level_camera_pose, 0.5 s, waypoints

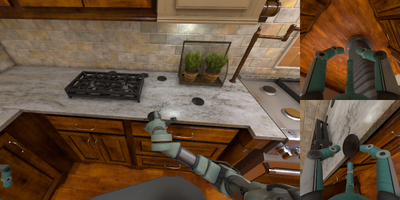R 31 556 456, -6 50 86, 4 86 -50, 56, tips 0 -36 147, 32 18 147, -31 18 147. L -436 436 89, 0 100 1, 27 -1 96, 35, tips 0 26 147, 22 -13 146, -22 -13 146. Base. Head -14 41. Camera 585, 0 66 75, 100 0 0
R508639364494550586504586450056t500500500i500500500m500500500 L391609272500600501527499596035t500500500i500500500m500500500 B500500500 E500500

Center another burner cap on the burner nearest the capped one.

R508646364494550586504587450056 L391609273500600501527499596035t500501499i501500500
